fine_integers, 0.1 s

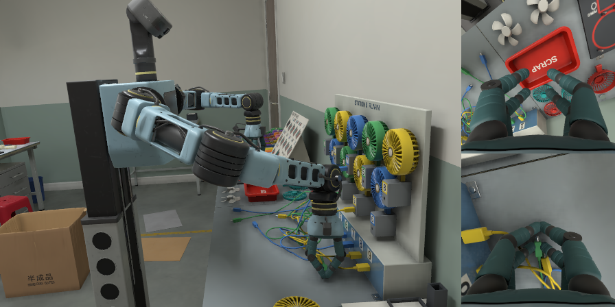R 499 -297 819, -4 -24 -97, -98 17 0, 0, tips 19 -1 131, 19 7 132, -19 10 130, -19 -11 130. L 377 320 964, 0 0 -100, 48 88 0, 26, tips 18 21 131, 19 -21 131, -19 -21 131, -19 21 131. Base. Camera 304 -1063 1288, -2 98 -22, 100 0 -7
49898,-29683,81889,18894,-22539,2362,0,1877,-144,13106,1857,718,13240,-1857,1009,12965,-1857,-1093,12974,37684,31996,96376,7816,30411,52,2562,1845,2096,13139,1857,-2086,13107,-1857,-2072,13117,-1857,2090,13104,0,0,0

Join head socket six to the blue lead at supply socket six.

49491,-29744,81840,18684,-22685,2332,0,1871,3175,10432,1857,-3948,8666,-1857,-3234,9326,-1857,3188,9335,37686,31975,96381,7816,30412,54,2558,1845,2077,13134,1857,-2140,13139,-1857,-2062,13122,-1857,2085,13098,-7,-1,-2
